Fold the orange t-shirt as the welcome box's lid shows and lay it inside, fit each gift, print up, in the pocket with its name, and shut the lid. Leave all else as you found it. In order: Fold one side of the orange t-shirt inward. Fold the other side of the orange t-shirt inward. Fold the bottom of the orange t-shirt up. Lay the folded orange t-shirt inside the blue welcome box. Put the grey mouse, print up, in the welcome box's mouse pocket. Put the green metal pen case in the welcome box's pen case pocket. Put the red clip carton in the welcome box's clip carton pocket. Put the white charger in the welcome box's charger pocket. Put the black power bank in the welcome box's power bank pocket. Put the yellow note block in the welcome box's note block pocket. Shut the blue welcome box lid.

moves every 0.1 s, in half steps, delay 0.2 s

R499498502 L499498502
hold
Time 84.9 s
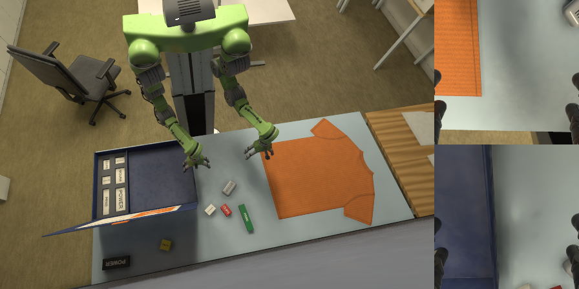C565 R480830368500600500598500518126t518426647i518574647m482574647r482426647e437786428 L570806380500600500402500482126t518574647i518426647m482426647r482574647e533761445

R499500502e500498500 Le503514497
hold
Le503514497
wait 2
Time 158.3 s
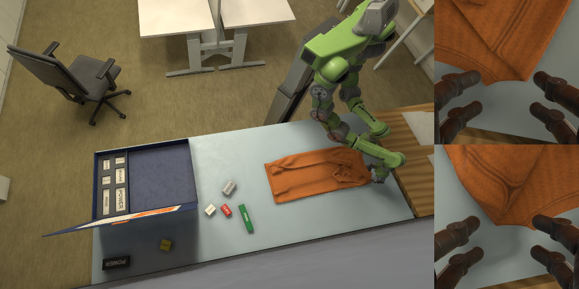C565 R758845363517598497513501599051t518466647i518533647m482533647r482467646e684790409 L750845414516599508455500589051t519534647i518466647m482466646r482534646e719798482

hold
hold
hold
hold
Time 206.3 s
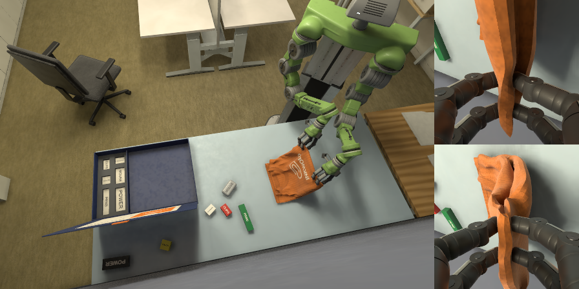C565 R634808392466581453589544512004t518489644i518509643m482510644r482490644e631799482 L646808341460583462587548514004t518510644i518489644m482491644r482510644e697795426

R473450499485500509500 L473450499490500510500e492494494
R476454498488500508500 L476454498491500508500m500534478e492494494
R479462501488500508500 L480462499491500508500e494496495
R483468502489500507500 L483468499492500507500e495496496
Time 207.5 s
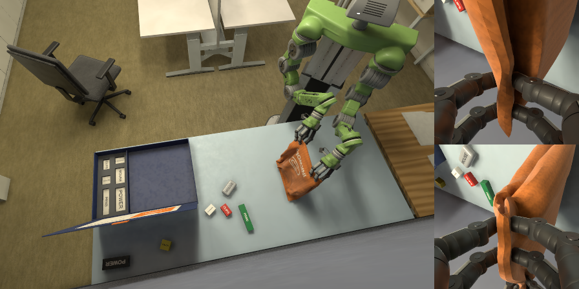C565 R624789390458567439583555503004t518489644i518509643m482510643r482489645e630798483 L636789339452572450581559507004t518509644i518489645m482490644r482510644e693792424

hold
hold
hold
hold
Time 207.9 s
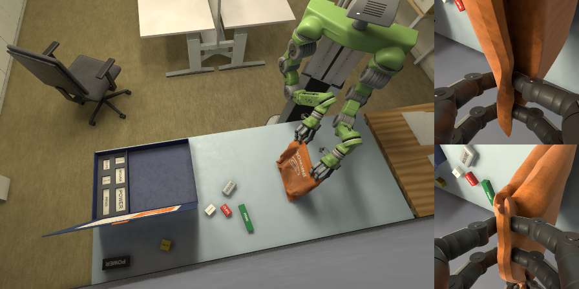C565 R624789390458567439583556503004t518489644i518509643m482510643r482489645e630798483 L636789339452572450581559507004t518509644i518489645m482490644r482510644e693792424

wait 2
R500496503e497496503 Le500500497
R500488503e497488503 L502488501e500492497
R500474503e499476502 L500474503e500478497
R500460503e501466498 L500460503e500466497
R501452506e501460496 L499452502e498460496
R501454506e501460498 L499452502e498458496
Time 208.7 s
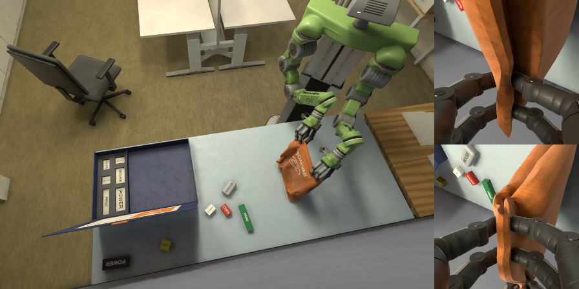C565 R624785390458567439583556503004t518489644i518509643m482510643r482489645e630793483 L636785339452572450581559507004t518509644i518489645m482490644r482510644e693788423

R500454503e501460498 L500454503e500458497
R500458503e500460500 L500460503e501460498
R500458503e499460502 L502460501e501462498
R500458503e499462502 L499458502e501460498
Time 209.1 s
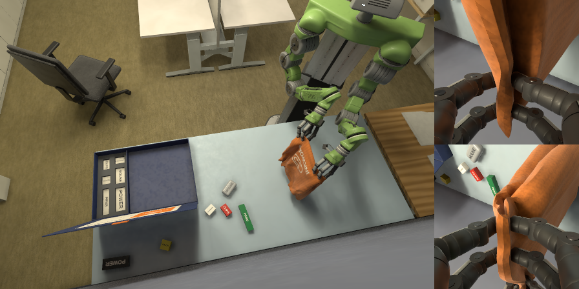C565 R624776390458567439583556503004t518489644i518509643m482510643r482489645e630784482 L636776339452572450581559507004t518509644i518489645m482490644r482510644e693779423

R499458504e500462500 L499456502e500458497
R501458506e499462502 L500460503e501460498
R502458504e500460500 L500460503e501462498
R500458503e500462500 L500460503e501462498
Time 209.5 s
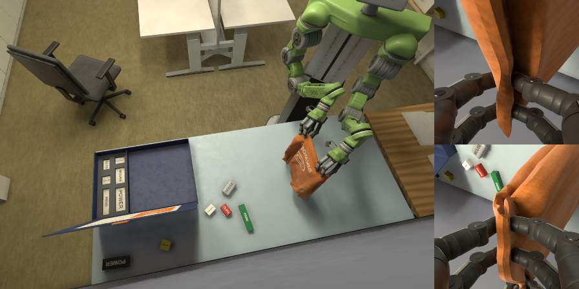C565 R624768390458567439583556503004t518489644i518509643m482510643r482489645e630776482 L636768339452572450581559507004t518509644i518489645m482490644r482510644e693771423

R500462503e499464502 L500460503e501462498
R499464504e497464503 L500464503e500464500
R501472506e498468506 L500472503e503468503
R499484504e498482506 L500484503e503480503
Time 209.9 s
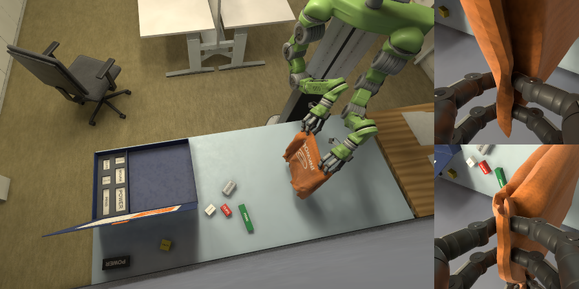C565 R624760390458567439583556503004t518489644i518509643m482510643r482489645e630768482 L636760339452572450581559507004t518509644i518489645m482490644r482510644e693763423

hold
R500498503
L500498500
L500498500
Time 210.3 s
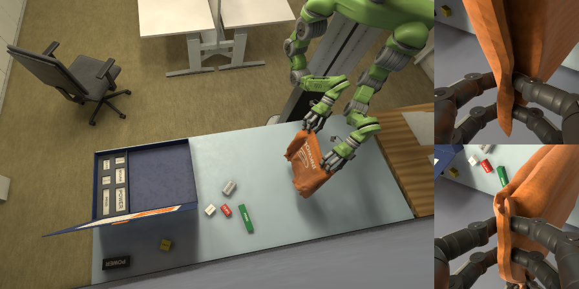C565 R624757390458567439583556503004t518489644i518509643m482510643r482489645e630766483 L636757339452572450581559507004t518509644i518489645m482490644r482510644e693760424

hold
hold
hold
hold
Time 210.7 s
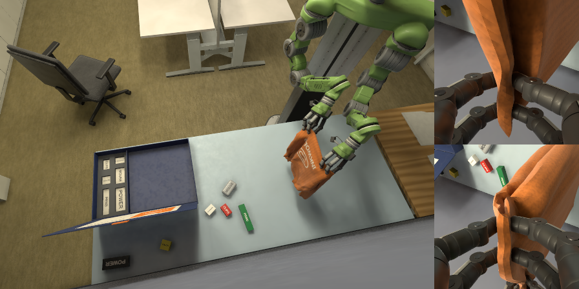C565 R624757390458567439583556503004t518489644i518509643m482510643r482489645e630766483 L636757339452572450581559507004t518509644i518489645m482490644r482510644e693761423

hold
hold
hold
hold
hold
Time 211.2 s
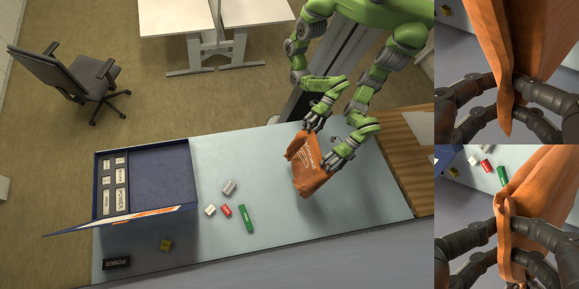C565 R624757390458567439583556503004t518489644i518509643m482510643r482489645e630766483 L636757339452572450581559507004t518509644i518489645m482490644r482510644e693761424

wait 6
R496496505500498500500
R492496504502496501500 L499498504500498503500
R489498504500496503500 L499498504502494504500
R487498503502494504500 L499498504502492504500
R480498502503492505500 L499498507503492503500
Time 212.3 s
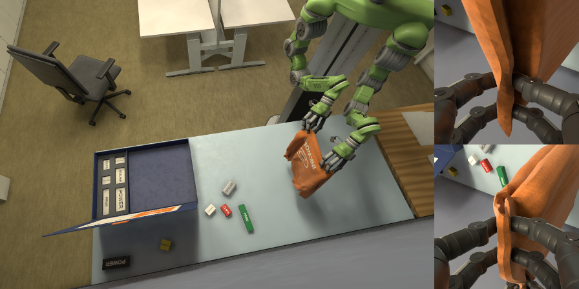C565 R622757390458567439583556506004t518489644i518509643m482510643r482489645e629766483 L636757339452572450580560509004t518509644i518489645m482490644r482510644e693761424

R476498501505490507500 L498498509505490504500
R470498502505490507500 L498498509503488505500
R466496501507488508500 L497498510505486507500
R460496499507484511500 L496498512507482508500
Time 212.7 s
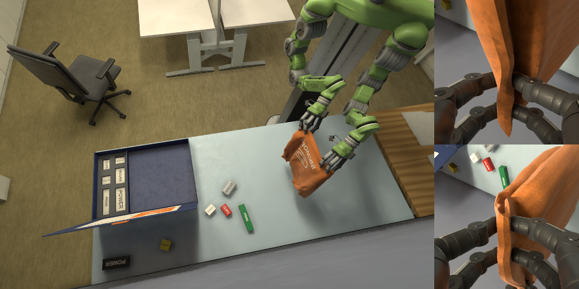C565 R617757390460568439580559513004t518489644i518509643m482510643r482489645e628766484 L636757340453572449577562516004t518509644i518489645m482490644r482510644e693761425

R457498496508482512500 L496498515507480508500
R451498494510480513500 L495498516507478511500
R447496493511478514500 L493496518507476511500
R445496492511478514500 L494498521510476510500
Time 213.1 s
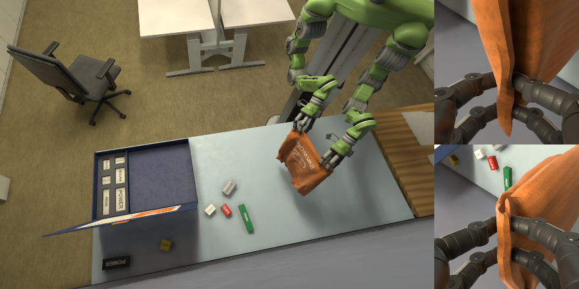C565 R609757388462569438572564527004t518489644i518509643m482510643r482489645e625766484 L635757342456572446570565529004t518509644i518489645m482490644r482510644e692761427

R446496490513478516500 L492498522510476510500
R449498487513478516500 L491498524508474512500
R452496487511478514500 L491498524510474510500
R456496488510478513500 L491498524510478510500
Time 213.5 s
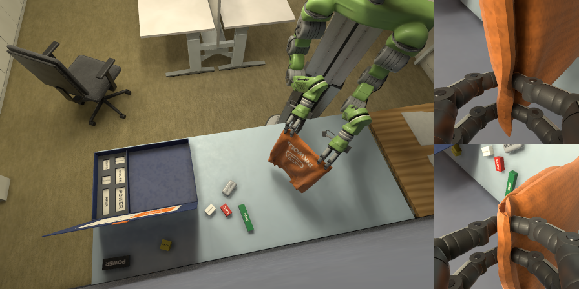C565 R599757386464571439561567542004t519489644i518509643m482510643r482489644e622765482 L633757346460572444560567543004t517509644i518489644m482490644r482510644e692761429

R460496489510480513500 L490496522508480509500
R465498489508484512500 L491498521507480508500
R469498490508486509500 L492498519505482507500
R475498490507486508500 L495498516505486507500
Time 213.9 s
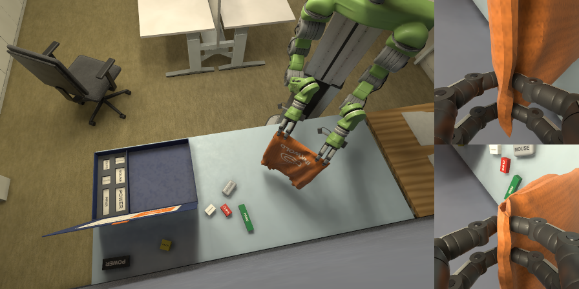C565 R588757382467573440547568556004t519489644i518509643m482510643r482490644e618762477 L631757350465573442546568558004t517509644i518489644m482490644r482510644e690761433

R479496494507488508500 L493498515505490507500
R485498496505492507500 L496498512503492505500
R490498497503494505500 L497498510503492503500
R491498498502496504500 L498498509503494503500
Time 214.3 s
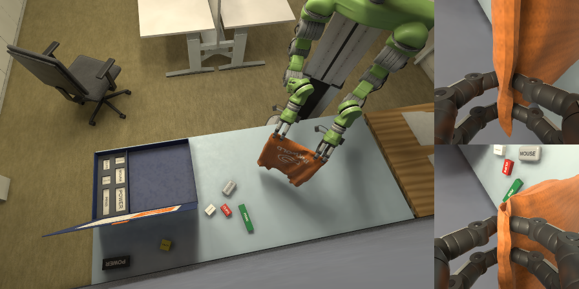C565 R584757380468574440538567563004t519489644i518509643m482510644r482490644e616761475 L629757353467574441538568563004t517509644i518489644m482490644r482510644e690760434

R493498499500496503500 L498498506502496501500
hold
L500498503
hold
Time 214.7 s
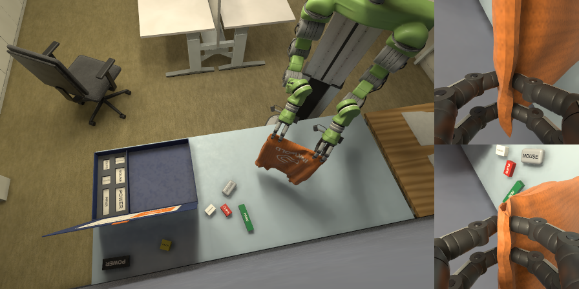C565 R582757379469574440535567565004t519489644i518509643m482510643r482490644e616760474 L629757354468574441536567565004t517509644i518489644m482490644r482510644e689760434

R502498501502500501500
L503498503
hold
L503498503500498503500
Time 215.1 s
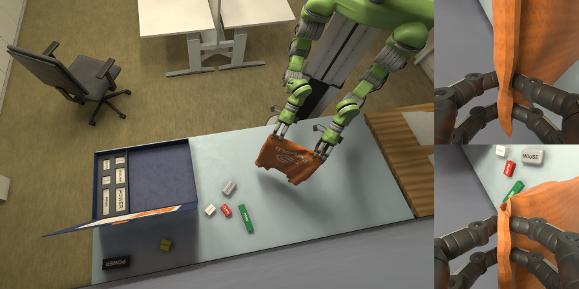C565 R582757379468574441535567565004t519489644i518509643m482510643r482490644e616760474 L629757354468574441536567565004t517509644i518489644m482490644r482510644e689760434

hold
R502498504
L500498503500500500500
R502498504
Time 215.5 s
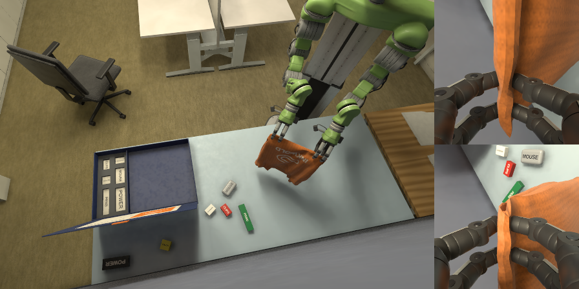C565 R582757379468574441535567565004t519489644i518509643m482510643r482490644e616760474 L629757354468574441535567565004t517509644i518489644m482490644r482510644e689760434

hold
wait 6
B501497501
B501493502
B502489504
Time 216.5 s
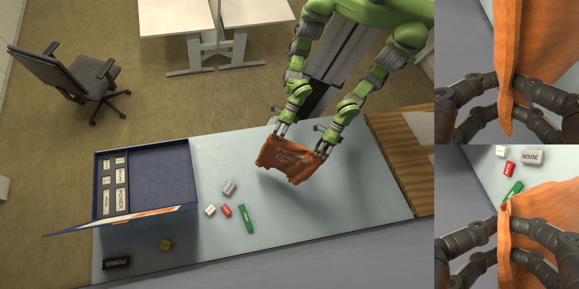C565 R582757379468574441535567565004t519489644i518509643m482510643r482490644e615760474 L629757354468574441535567565004t517509644i518489644m482490644r482510644e689760434

B503485506
B504481507
B505477508
B506474509
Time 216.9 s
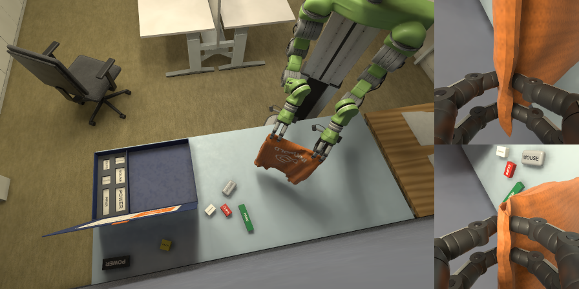C565 R580757380469574440534567566004t519489644i518509643m482510643r482490644e610760475 L626757355469574441534567566004t517509644i518489644m482491644r482510644e684760436

B507470511
B507466513
B508463514
B509460515
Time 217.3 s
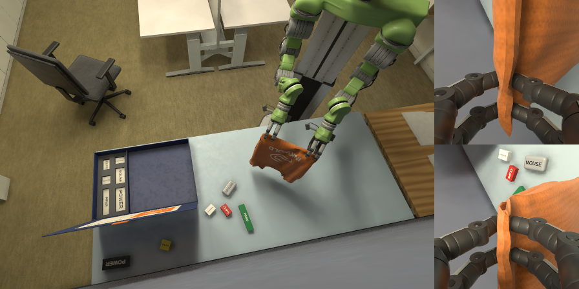C565 R571757380471574440532567567004t519489644i518509643m482510644r482490644e599760476 L619757356470574440532567567004t517509644i518489644m482490644r482510644e674760440

Lr500466478 B510456516
B511452517
B511450518
B512447519
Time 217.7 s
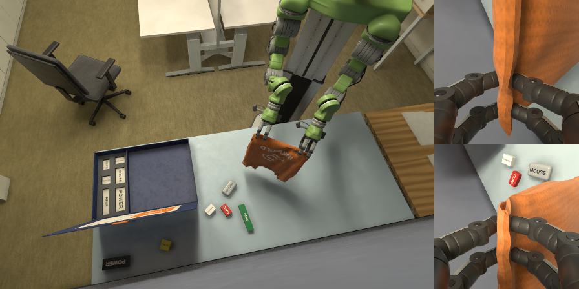C565 R560756380474574438529567568004t519489644i518509643m482510644r482490644e582760477 L608757359473574439529567568004t517509644i518489644m482490644r482509644e659760445

B513445520
B513442521
B514440522
B514438523
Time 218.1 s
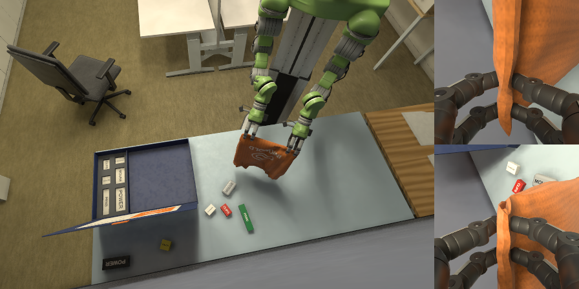C565 R544757380477574437526567570004t519489644i518509643m482510644r482490644e561760478 L594757361477574437525567570004t517509644i518489644m482490644r482509644e639760450

B515436524
B515434524
B516433525
B516431525
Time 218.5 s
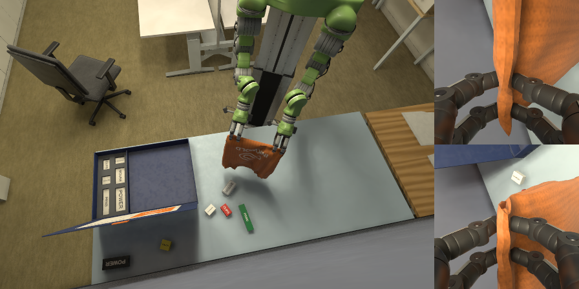C565 R526757378481574435521567571004t519489644i518509643m482510644r482490644e536760477 L577757363481574436520567571004t517509644i518489644m482490644r482509644e616760454

B516430526
B516430526
B516430526
B517429526
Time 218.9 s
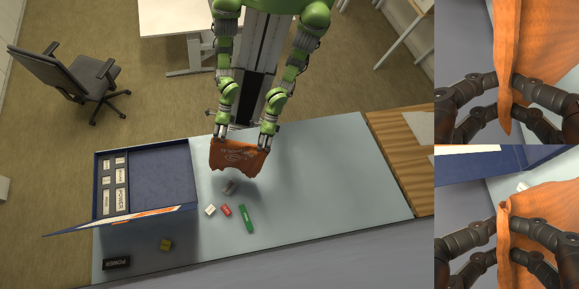C565 R507757374486574434516567572004t519489644i518509643m482510644r482490644e509760474 L558757363486574435515567573004t517509644i518489644m482490644r482509644e591760457

B517428526
B517429526
B516429526
B516429526
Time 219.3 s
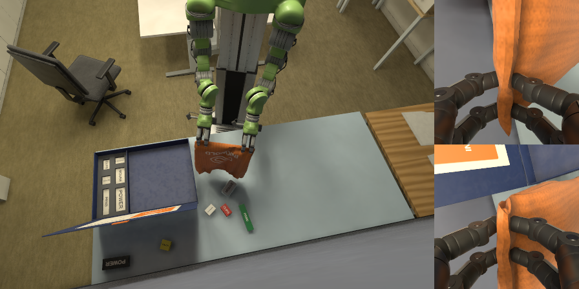C565 R487757369491574433510567573004t519489644i518509643m482510644r482490644e482760469 L540757362491574434510567574004t517509644i518489644m482490644r482509644e564760458

B516430525
B516432525
B516433525
B515434524
